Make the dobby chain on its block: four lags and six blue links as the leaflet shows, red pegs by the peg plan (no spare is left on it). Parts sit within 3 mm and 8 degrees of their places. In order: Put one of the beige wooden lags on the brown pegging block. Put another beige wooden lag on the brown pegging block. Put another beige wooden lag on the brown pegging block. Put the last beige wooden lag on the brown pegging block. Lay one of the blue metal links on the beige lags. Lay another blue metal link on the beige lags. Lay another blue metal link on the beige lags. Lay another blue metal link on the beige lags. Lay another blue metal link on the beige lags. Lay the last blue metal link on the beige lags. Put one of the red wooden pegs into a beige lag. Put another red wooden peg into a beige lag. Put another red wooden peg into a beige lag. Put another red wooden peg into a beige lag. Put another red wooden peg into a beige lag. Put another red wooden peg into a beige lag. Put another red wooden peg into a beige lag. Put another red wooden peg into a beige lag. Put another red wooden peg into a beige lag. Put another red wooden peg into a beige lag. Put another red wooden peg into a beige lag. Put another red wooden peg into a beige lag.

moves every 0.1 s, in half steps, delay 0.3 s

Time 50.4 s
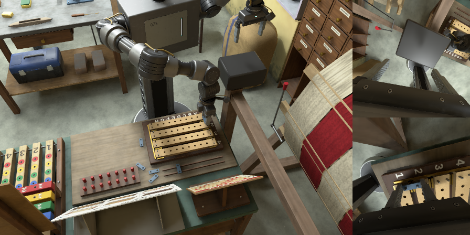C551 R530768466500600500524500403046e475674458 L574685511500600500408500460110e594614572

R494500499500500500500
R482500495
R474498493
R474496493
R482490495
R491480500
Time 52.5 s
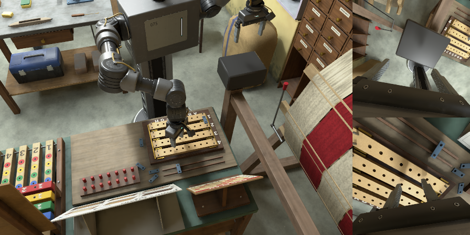C551 R490763425500600500433500426052e435674442 L574685511500600500408500460110e594614572

R437522430500548500500
R448530444499540502500
R458530454497532501500
R472526468497524501500
R481524479498514499500
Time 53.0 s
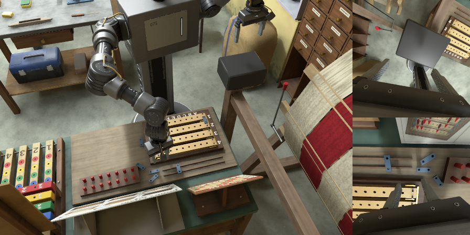C551 R475766407500600501409501459052e428677440 L574685511500600500408500460110e595614572

R491518491500508500500
R496510495
hold
hold
hold
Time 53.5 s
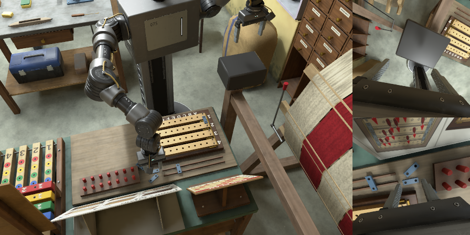C551 R470772401500600500403500474052e427681440 L574685511500600500408500460110e595614572

hold
R490502497
R478504495
R465506493500502500500
R463508492
R476512494500502500500
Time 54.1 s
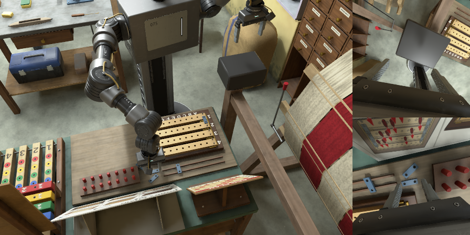C551 R468773401500600500403500474052e426681439 L574685511500600500408500460110e595614572

R490516497
R500516500
R498514499
R492508498
R486502497
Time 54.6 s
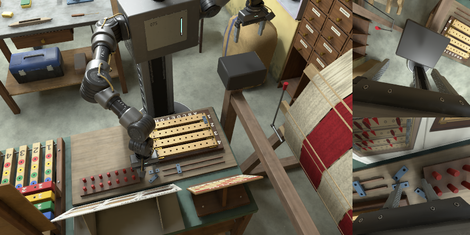C551 R463776399500600500403500475052e422683439 L574685511500600500408500460110e595614572

R486490497
R487478498
R498468499
R507464504
R521474506
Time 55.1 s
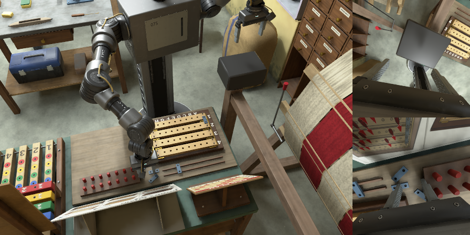C551 R463776399501600501403501475049e421683439 L574685511500600500408500460110e595614572

R537492510499498502504
R535506507
R521512504500498500500
R508508502
hold
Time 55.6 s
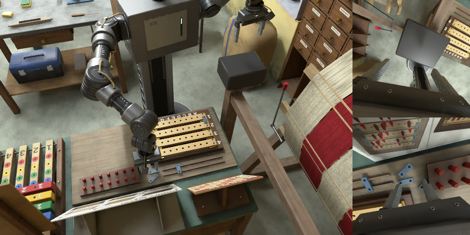C551 R468771401500600500403500475056e425680440 L574685511500600500408500460110e595614572

R499500502
hold
hold
hold
hold
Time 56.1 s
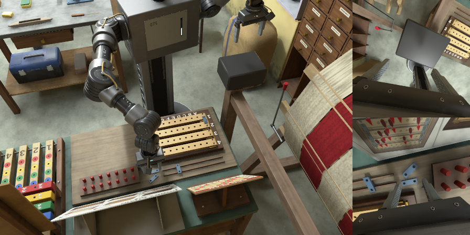C551 R469773401500600500403500474056e426681439 L574685511500600500408500460110e595614572

R490502497
R479504494500502500500
R468506493
R466508492500504500500
R476512494
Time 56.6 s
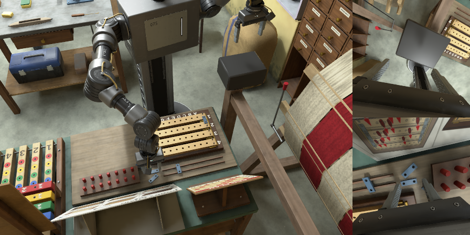C551 R467773400500600500403500474056e425681439 L574685511500600500408500460110e595614572

R488516496
R496520500
R494522499
R489522499
R481522502
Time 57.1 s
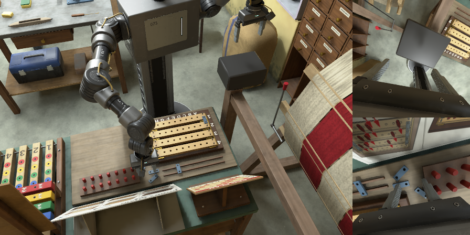C551 R463774399500600499403500476055e422682439 L574685512500600500408500460110e595614572

R472522502
R464520504
R464510504
R467494503
R481472502 L491496495
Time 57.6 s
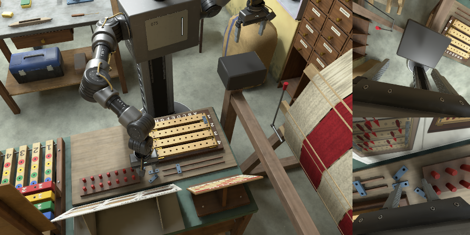C551 R462774399500600499403500475053e420682439 L575685512499600500408499460110e595614572

R497450501501502498500
R511450501500518500500 L505500503
R516466504500536500500 L506502505
R514488503500550500500e509496500
R511500501500558500470e512500499 L498500499
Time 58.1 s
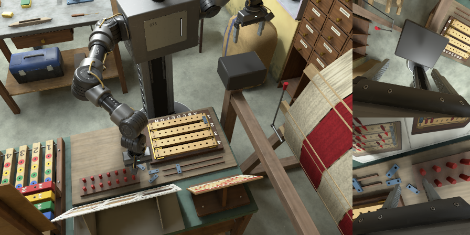C551 R458766400500600500401500483056e415678440 L574685511500600500408500460110e594614572

R511506501500564500500e513496500
R510506503500566500500e512504499 L498500499
R512506504500566500500e507508499
R512508504500566500500e507508499
R513510502500566500500e512504499
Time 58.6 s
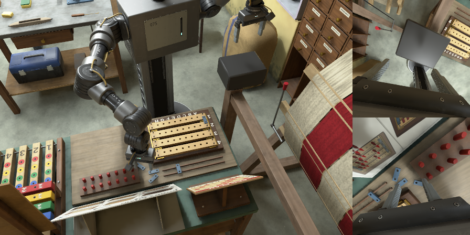C551 R461766400500600500404500528042e418677440 L574685511500600500408500460110e595614572

R512510504500566500500e512506499
R512508504500564500500e510514498
R512508504500564500500e507508499
R513510502500564500500e513502500
R512512504500562500500e512512499
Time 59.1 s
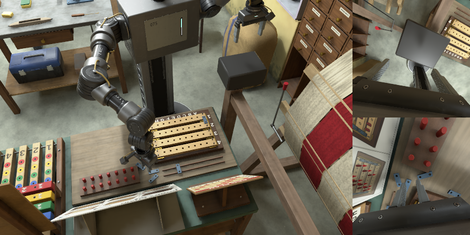C551 R464768401500600500433500574026e420679439 L573685511500600500408500460110e595614572

R510516503500548500500e505518498
R506518501500530500500
R502516501500514500500
hold
hold
